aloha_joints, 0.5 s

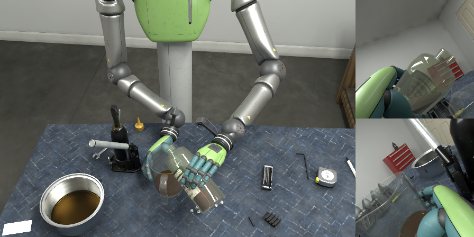R joints 10 3 -46 82 -66 -65 164, 574 -31 57, 90 31 -32, 33 -94 1, 96, tips 15 -19 119, 21 97 126, 4 94 126, -13 91 122, -28 89 109. L joints 33 26 -46 80 -3 1 51, 689 52 168, 61 -51 -60, -56 26 -79, 66, tips 18 -8 124, 20 -91 127, 4 -88 125, -13 -91 122, -28 -90 109. Camera 1311 42 1006, -73 -2 -69, -1 100 -2
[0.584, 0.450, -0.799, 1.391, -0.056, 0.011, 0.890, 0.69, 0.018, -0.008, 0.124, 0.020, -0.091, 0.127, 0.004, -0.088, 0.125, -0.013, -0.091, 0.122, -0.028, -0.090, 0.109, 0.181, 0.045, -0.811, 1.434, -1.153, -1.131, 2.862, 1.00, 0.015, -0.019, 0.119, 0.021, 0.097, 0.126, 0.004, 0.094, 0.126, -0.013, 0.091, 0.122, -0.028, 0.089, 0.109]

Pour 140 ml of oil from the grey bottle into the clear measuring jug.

[0.584, 0.451, -0.800, 1.395, -0.057, 0.008, 0.889, 0.54, 0.017, -0.046, 0.116, 0.020, -0.081, 0.128, 0.004, -0.074, 0.123, -0.012, -0.087, 0.122, -0.028, -0.089, 0.110, 0.181, 0.045, -0.810, 1.435, -1.152, -1.131, 2.861, 1.00, 0.015, -0.025, 0.115, 0.021, 0.104, 0.124, 0.004, 0.102, 0.126, -0.013, 0.100, 0.122, -0.028, 0.096, 0.107]
